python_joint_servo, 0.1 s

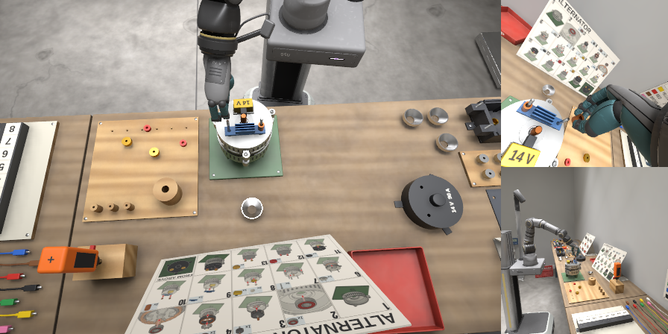R joints 62 12 38 103 9 33 -27, 500 -175 219, 0 0 -100, 99 -11 0, 6, tips 13 28 104, 21 46 105, 6 47 105. Torso joints 570. Base. Camera 781 -99 674, -35 -2 -94, -9 100 1
arm.servo_j([1.079, 0.210, 0.660, 1.797, 0.159, 0.573, -0.469])
arm.gripper.move(0.006)
arm.move_thumb(0.013, 0.028, 0.104)
arm.move_index(0.021, 0.046, 0.105)
arm.move_middle(0.006, 0.047, 0.105)
torso.move(0.570)
base.move(0.000, 0.000, 0.000)

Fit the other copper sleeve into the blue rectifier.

arm.servo_j([1.067, 0.209, 0.660, 1.817, 0.156, 0.551, -0.457])
arm.gripper.move(0.000)
arm.move_thumb(0.014, 0.035, 0.102)
arm.move_index(0.019, 0.042, 0.104)
arm.move_middle(0.006, 0.044, 0.104)
